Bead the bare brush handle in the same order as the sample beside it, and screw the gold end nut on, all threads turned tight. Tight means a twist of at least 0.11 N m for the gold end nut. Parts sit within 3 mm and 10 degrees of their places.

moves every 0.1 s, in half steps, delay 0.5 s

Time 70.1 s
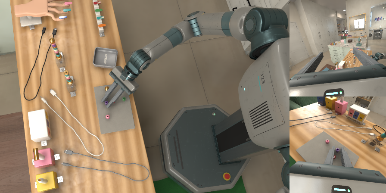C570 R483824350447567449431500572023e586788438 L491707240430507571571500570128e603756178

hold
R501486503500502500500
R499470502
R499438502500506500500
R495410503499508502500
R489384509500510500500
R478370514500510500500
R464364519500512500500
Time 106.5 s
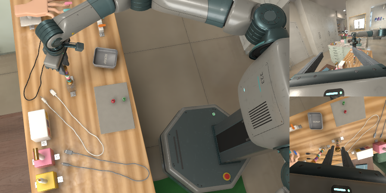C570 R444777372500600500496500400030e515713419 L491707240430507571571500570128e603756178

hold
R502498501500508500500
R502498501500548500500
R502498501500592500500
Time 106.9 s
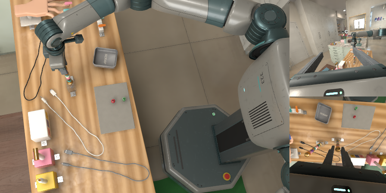C570 R444777372500600500513500401021e515713419 L491707240430507571571500570128e603756178

R504498501500628500500
R504498501500644500500
R504498501500648500500
R502498501500650500500
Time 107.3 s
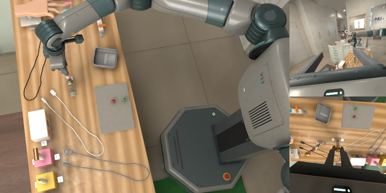C570 R444777372500600500507500400021e515713419 L491707240430507571571500570128e603756178

R502498501500650500500
R502498501500652500500e501516490
R504498501499652502500
R503498503499652502500
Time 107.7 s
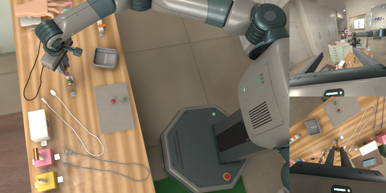C570 R444777372500600500431500428021e516714419 L491707240430507571571500570128e603756178

R503498503497650501500
R501498503498650499500
R502498501498650499500
R502498501500652500500
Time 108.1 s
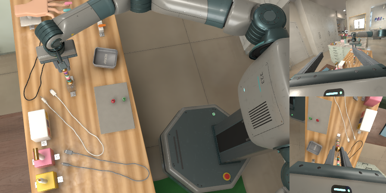C570 R444777372500600500400500503021e516716418 L491707240430507571571500570128e603756178

R502498501500652500500e501522485
R504498501500650500500
R504498501500650500500
R502498501500650500500
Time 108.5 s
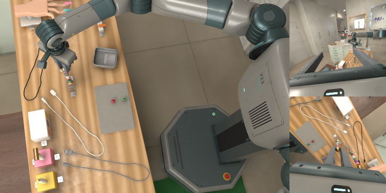C570 R444777372500600500435500576021e516718418 L491707240430507571571500570128e603756178

R502498501500652500500
R502498501500652500500
R502498501499652502500
R504498501499650502500
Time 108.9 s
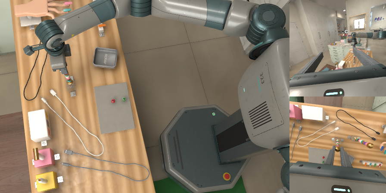C570 R444777372500600500502500600021e516721417 L491707240430507571571500570128e603756178

R504498501499650502500
R503498503497650501500
R501498503498652499500
R501498503498644499500
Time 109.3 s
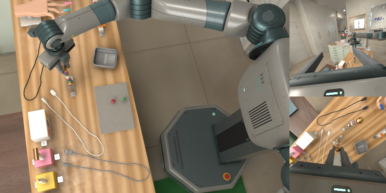C570 R444777372500600500576500565021e516724415 L491707240430507571571500570128e603756178

R502498501500604500500
R502498501500558500500
hold
hold
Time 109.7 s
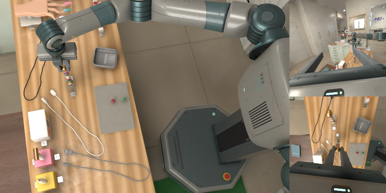C570 R444777372500600500599500488021e517727415 L491707240430507571571500570128e603756178

hold
hold
R504498501500500500510
R504498501500500500509
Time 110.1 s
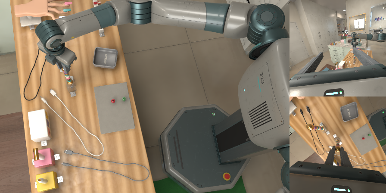C570 R444777372500600500584500445021e517728413 L491707240430507571571500570128e603756178

hold
hold
R501498503499476502500
R501498503499432502500
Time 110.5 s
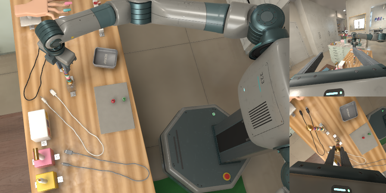C570 R444777372500600500584500445031e516728413 L491707240430507571571500570128e603756178

R501498503500388500500
R502498501500362500500
R502498501500352500500
R504498501500350500500e497486501
R503498503500350500500
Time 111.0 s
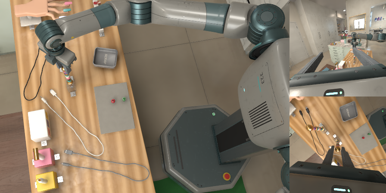C570 R444777372500600500586500450030e517728414 L491707240430507571571500570128e603756178

R503498503500350500500
R503498503500350500500
R501498503500350500500
R502498501500350500500
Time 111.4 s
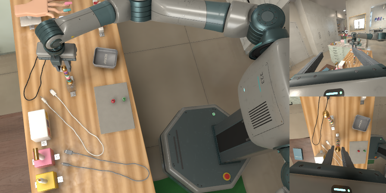C570 R444777372500600500598500521030e516725415 L491707240430507571571500570128e603756178

R502498501497350501500
R504498501498348499500
R504498501498348499500
R501496503500348500500
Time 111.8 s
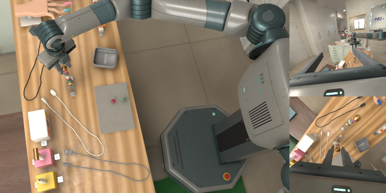C570 R444777372500600500542500591030e516722416 L491707240430507571571500570128e603756178

R501498503499350502500
R501498503499350502500
R504498501500350500500
R504498501500350500500
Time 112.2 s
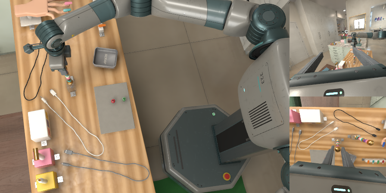C570 R444777372500600500460500592030e516719418 L491707240430507571571500570128e603756178

R502498501500350500500
R502498501500350500500
R501498503500348500500
R504498501500348500500
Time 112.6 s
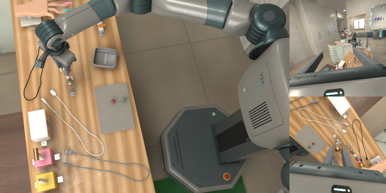C570 R444777372500600500405500532030e516717419 L491707240430507571571500570128e603756178

R503498503500348500500
R502498501500350500500
R502498501500350500500
R502498501500374500500
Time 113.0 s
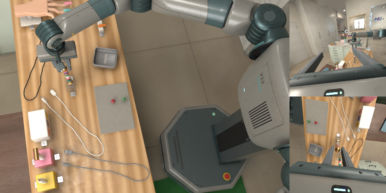C570 R444777372500600500408500461030e516715419 L491707240430507571571500570128e603756178

R504498501500418500500
R503498503
hold
R501498503500498500470
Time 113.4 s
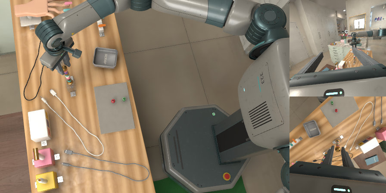C570 R444777372500600500477500403030e515713419 L491707240430507571571500570128e603756178

hold
hold
R504498501499500502500
R504498501499524502500e499510496
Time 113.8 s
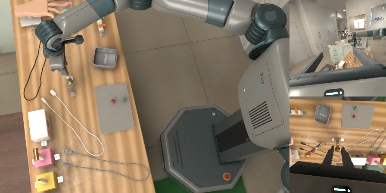C570 R444777372500600500512500401030e515713419 L491707240430507571571500570128e603756178

R504498501499568502500
R502498501500612500500
R502498501500638500500
R502498501500648500500
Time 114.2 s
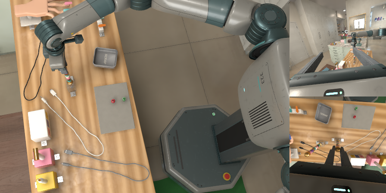C570 R444777372500600500513500401021e515712419 L491707240430507571571500570128e603756178

R502498501500650500500
R501498503497650501500
R501498503497650501500
R504498501499650502500
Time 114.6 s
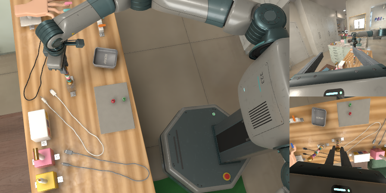C570 R444777372500600500475500403021e515714419 L491707240430507571571500570128e603756178

R502498501500652500500
R502498501500652500500
R502498501500652500500e500518487
R504498501499650502500
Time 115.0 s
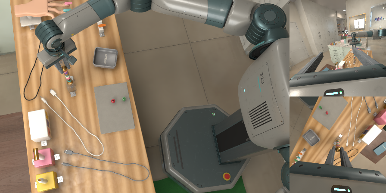C570 R444777372500600500412500453021e516715419 L491707240430507571571500570128e603756178

R504498501499650502500
R501498503499650502500
R501498503498652499500
R501496503500652500500
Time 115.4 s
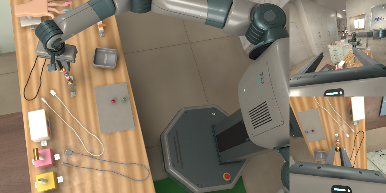C570 R444777372500600500406500534021e516717418 L491707240430507571571500570128e603756178

R502496501500652500500
R504496501500650500500
R504498501500650500500
R504498501499650502500e499522485
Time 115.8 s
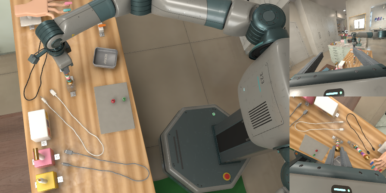C570 R444777372500600500461500592021e516720417 L491707240430507571571500570128e603756178

R502498501500652500500
R502498501500652500500
R502498501500652500500
R504498501499650502500
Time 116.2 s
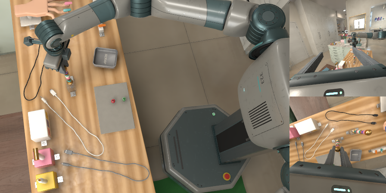C570 R444777372500600500552500586021e516722417 L491707240430507571571500570128e603756178

R504498501499650502500
R502498501499626502500
R501498503498582499500
hold
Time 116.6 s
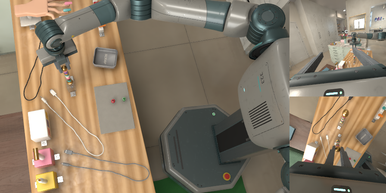C570 R444777372500600500596500529021e516725415 L491707240430507571571500570128e603756178

hold
hold
hold
hold
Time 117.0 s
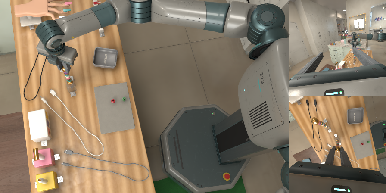C570 R444777372500600500589500453021e517728414 L491707240430507571571500570128e603756178

hold
R504498501500500500510
R504498501500500500509
hold
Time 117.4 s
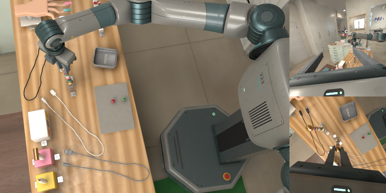C570 R444777372500600500583500445021e517728413 L491707240430507571571500570128e603756178

R502498501
R502498501500476500500
R502498501499434502500
R501498503499394502500
R501498503499370502500
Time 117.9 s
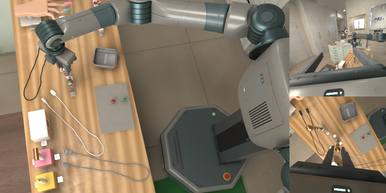C570 R444777372500600500583500445030e517728414 L491707240430507571571500570128e603756178

R503498503500362500500
R503498503500358500500
R503498503500358500500
R502496501500356500500
R504498501500358500500
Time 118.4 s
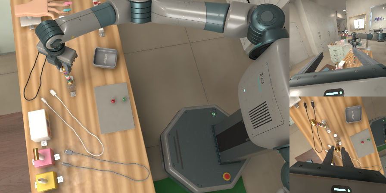C570 R444777372500600500599500487030e516726415 L491707240430507571571500570128e603756178

R502498501499358502500e496490499
R501498503499358502500
R502498501500356500500
R504498501500356500500
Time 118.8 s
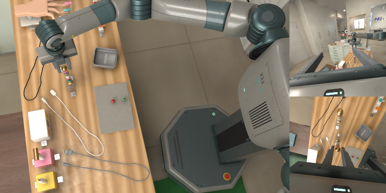C570 R444777372500600500585500553030e516723416 L491707240430507571571500570128e603756178

R504498501500356500500
R501498503500358500500
R501498503500358500500
R501498503500358500500
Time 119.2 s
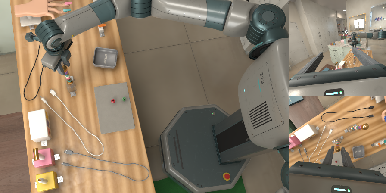C570 R444777372500600500512500599030e516721417 L491707240430507571571500570128e603756178

R504498501500358500500
R504498501500358500500
R503498503500356500500
R502498501500356500500
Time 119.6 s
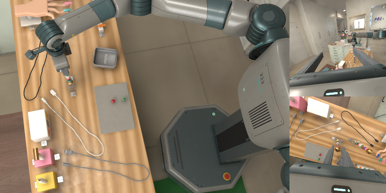C570 R444777372500600500446500584030e516718418 L491707240430507571571500570128e603756178

R502498501500356500500
R502498501500358500500
R503498503500358500500
R503498503500358500500
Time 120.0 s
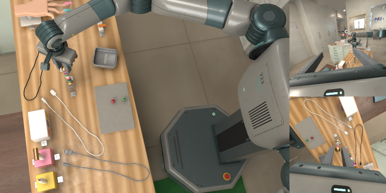C570 R444777372500600500401500511030e516716419 L491707240430507571571500570128e603756178

R501498503500358500500
R502498501500380500500
R502498501500422500500
hold
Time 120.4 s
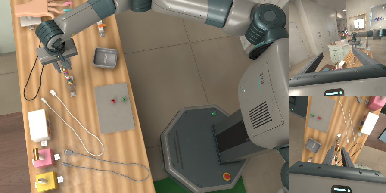C570 R444777372500600500417500445030e516715419 L491707240430507571571500570128e603756178

hold
R503498503500498500470
hold
hold
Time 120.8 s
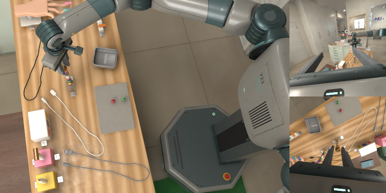C570 R444777372500600500475500403030e516713419 L491707240430507571571500570128e603756178

hold
R504498501500524500500
R502498501500566500500
R502498501500604500500e498516487
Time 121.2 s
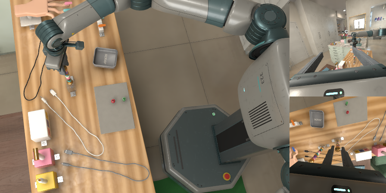C570 R444777372500600500485500401021e516713420 L491707240430507571571500570128e603756178

R502498501500628500500
R504498501498638499500
R504498501498640499500
R504498501498642499500
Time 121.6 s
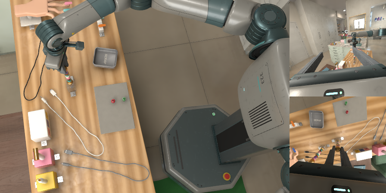C570 R444777372499600500474500403021e516713420 L491707240430507571571500570128e603756178

R502498501500642500500
R502498501500642500500
R502498501500642500500
R504498501498642499500
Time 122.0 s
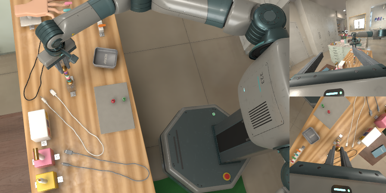C570 R444777372500600500416500445021e516716419 L491707240430507571571500570128e603756178

R504498501498642499500
R504498501498640499500
R503498503500640500500
R504498501500640500500
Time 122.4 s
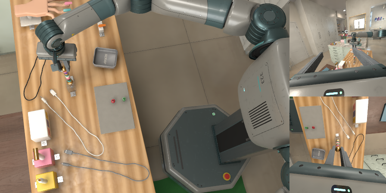C570 R444777372500600500402500521021e516717418 L491707240430507571571500570128e603756178

R504496501500642500500
R502496501498642499500
R502496501498642499500
R502498501498642499500e499522483
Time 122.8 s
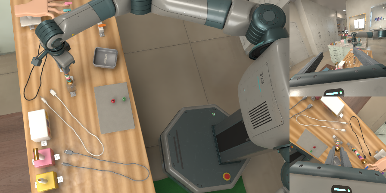C570 R444777372500600500445500583021e516719418 L491707240430507571571500570128e603756178

R502498501500642500500
R502498501500642500500
R502498501500642500500
R502498501500618500500
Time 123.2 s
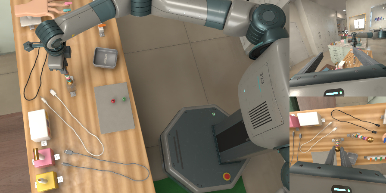C570 R444777372500600500529500596021e516721417 L491707240430507571571500570128e603756178

R504498501499578502500
hold
hold
R501498503500504500500
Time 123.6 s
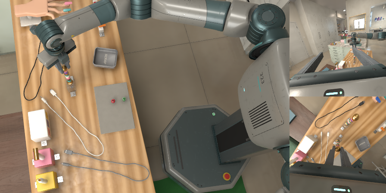C570 R444777372500600500583500556021e516724415 L491707240430507571571500570128e603756178

hold
hold
R501498503500546500500
R503498503500586500500
